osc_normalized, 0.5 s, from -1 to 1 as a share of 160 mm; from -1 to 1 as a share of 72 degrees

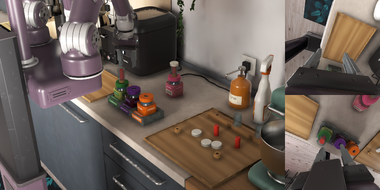R 417 103 209, 0 1 -100, 62 -79 -1, 49. L 323 381 179, -1 -1 -100, 99 16 -1, 69. Base. Camera -495 -1311 914, 51 73 -46, 81 -59 -5

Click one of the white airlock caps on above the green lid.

[0.114, -0.683, -0.201, -0.003, -0.001, -0.205, -0.20, 0.000, -0.002, 0.001, 0.000, 0.000, 0.000, -0.47, 0.000, 0.000, 0.000]
